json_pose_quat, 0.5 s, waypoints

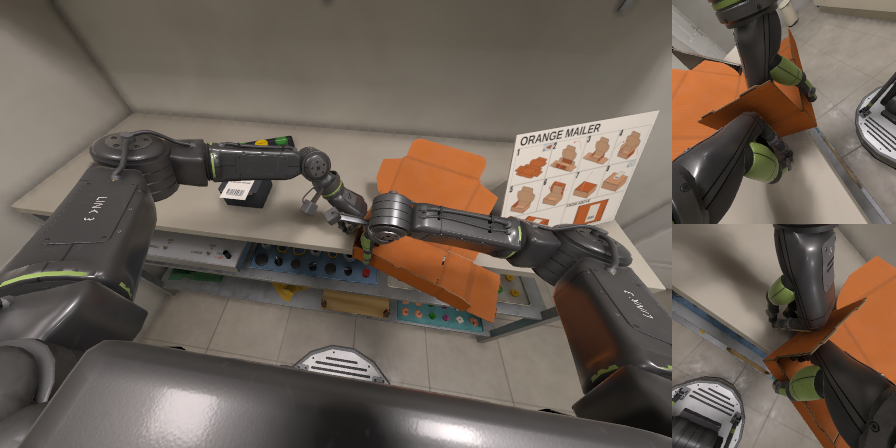R 377 -30 894, -32 1 -95, 95 0 -32, 49, tips 16 38 125, 17 104 124, 4 100 124, -13 106 122, -28 104 102. L 457 28 890, 0 8 -100, 6 100 8, 0, tips 14 -38 123, 18 -49 125, 6 -44 68, -10 -41 61, -22 -40 55. Base. Head 8 54. Camera 97 10 1408, 59 8 -81, 14 -99 0
{"right": {"position": [0.377, -0.030, 0.894], "rotation": [0.120, -0.698, -0.697, 0.110], "gripper": 0.049, "thumb": [0.016, 0.038, 0.125], "index": [0.017, 0.104, 0.124], "middle": [0.004, 0.100, 0.124], "ring": [-0.013, 0.106, 0.122], "little": [-0.028, 0.104, 0.102]}, "left": {"position": [0.457, 0.028, 0.890], "rotation": [0.003, -0.030, -0.999, -0.038], "gripper": 0.000, "thumb": [0.014, -0.038, 0.123], "index": [0.018, -0.049, 0.125], "middle": [0.006, -0.044, 0.068], "ring": [-0.010, -0.041, 0.061], "little": [-0.022, -0.040, 0.055]}, "base": [0.000, 0.000, 0.000], "head": [0.141, 0.935]}

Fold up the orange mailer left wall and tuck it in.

{"right": {"position": [0.377, -0.029, 0.894], "rotation": [0.118, -0.694, -0.701, 0.116], "gripper": 0.048, "thumb": [0.015, 0.040, 0.124], "middle": [0.004, 0.101, 0.124], "ring": [-0.013, 0.107, 0.122]}, "left": {"position": [0.456, 0.028, 0.904], "rotation": [0.004, -0.030, -0.999, -0.030], "thumb": [0.014, -0.041, 0.122], "index": [0.018, -0.051, 0.125], "ring": [-0.010, -0.041, 0.060], "little": [-0.021, -0.040, 0.055]}}
